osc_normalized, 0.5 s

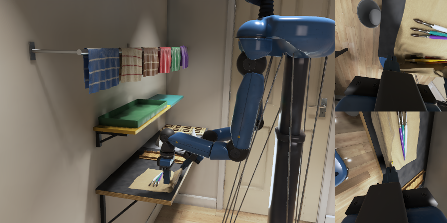R 388 -47 825, 61 -1 -80, 80 -1 61, 2. L 426 163 832, 0 0 -100, -2 -100 0, 2. Base. Camera 106 1441 1468, 24 -95 -22, -97 -25 2

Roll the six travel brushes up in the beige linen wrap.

[0.082, -0.004, 0.026, 0.003, 0.030, 0.005, 0.92, 0.000, 0.000, 0.000, 0.000, 0.000, 0.000, 1.00, 0.000, 0.000, 0.000]
